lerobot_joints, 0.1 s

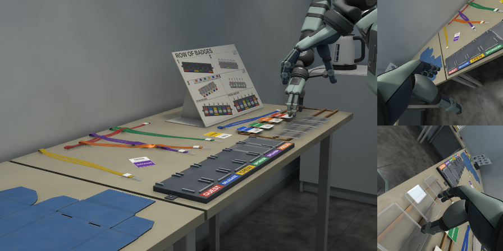R joints 144 37 2 139 -7 0 -91, 342 -157 66, 1 0 -100, 35 94 0, 69, tips 13 -2 105, 20 80 106, 5 80 105, -9 34 56. L joints 154 2 -86 121 -71 -21 -35, 327 457 270, 0 0 -100, -100 0 0, 81, tips 13 10 103, 18 -89 104, 3 -90 105, -11 -90 102. Torso joints 666. Base. Camera 370 1518 427, 20 -95 -24, -98 -20 -2
{"right_j1.pos": 143.5, "right_j2.pos": 36.8, "right_j3.pos": 2.4, "right_j4.pos": 139.0, "right_j5.pos": -6.9, "right_j6.pos": 0.2, "right_j7.pos": -91.5, "right_grip.pos": 86, "right_thumb_x.pos": 12.8, "right_thumb_y.pos": -1.6, "right_thumb_z.pos": 104.9, "right_index_x.pos": 20.4, "right_index_y.pos": 80.2, "right_index_z.pos": 105.8, "right_middle_x.pos": 5.3, "right_middle_y.pos": 80.1, "right_middle_z.pos": 105.5, "right_ring_x.pos": -8.6, "right_ring_y.pos": 33.5, "right_ring_z.pos": 55.7, "left_j1.pos": 154.5, "left_j2.pos": 2.4, "left_j3.pos": -85.8, "left_j4.pos": 120.6, "left_j5.pos": -70.9, "left_j6.pos": -20.7, "left_j7.pos": -35.4, "left_grip.pos": 100, "left_thumb_x.pos": 12.6, "left_thumb_y.pos": 10.3, "left_thumb_z.pos": 103.3, "left_index_x.pos": 17.7, "left_index_y.pos": -89.0, "left_index_z.pos": 104.3, "left_middle_x.pos": 3.3, "left_middle_y.pos": -89.5, "left_middle_z.pos": 105.3, "left_ring_x.pos": -10.6, "left_ring_y.pos": -90.1, "left_ring_z.pos": 102.1, "t1.pos": 666.1, "forward.pos": 0.0, "left.pos": 0.0, "turn_left.pos": 0.0}

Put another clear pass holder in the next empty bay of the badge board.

{"right_j1.pos": 151.5, "right_j2.pos": 43.2, "right_j3.pos": -10.2, "right_j4.pos": 138.7, "right_j5.pos": -5.9, "right_j6.pos": -7.7, "right_j7.pos": -100.9, "right_grip.pos": 86, "right_thumb_x.pos": 13.1, "right_thumb_y.pos": -1.9, "right_thumb_z.pos": 104.8, "right_index_x.pos": 20.4, "right_index_y.pos": 80.1, "right_index_z.pos": 105.9, "right_middle_x.pos": 5.3, "right_middle_y.pos": 79.5, "right_middle_z.pos": 105.6, "right_ring_x.pos": -8.6, "right_ring_y.pos": 34.2, "right_ring_z.pos": 55.3, "left_j1.pos": 154.4, "left_j2.pos": 2.4, "left_j3.pos": -85.8, "left_j4.pos": 120.6, "left_j5.pos": -70.9, "left_j6.pos": -20.7, "left_j7.pos": -35.4, "left_grip.pos": 100, "left_thumb_x.pos": 12.6, "left_thumb_y.pos": 10.3, "left_thumb_z.pos": 103.3, "left_index_x.pos": 17.7, "left_index_y.pos": -89.0, "left_index_z.pos": 104.3, "left_middle_x.pos": 3.3, "left_middle_y.pos": -89.5, "left_middle_z.pos": 105.3, "left_ring_x.pos": -10.6, "left_ring_y.pos": -90.1, "left_ring_z.pos": 102.1, "t1.pos": 666.1, "forward.pos": -0.2, "left.pos": -0.1, "turn_left.pos": 0.0}
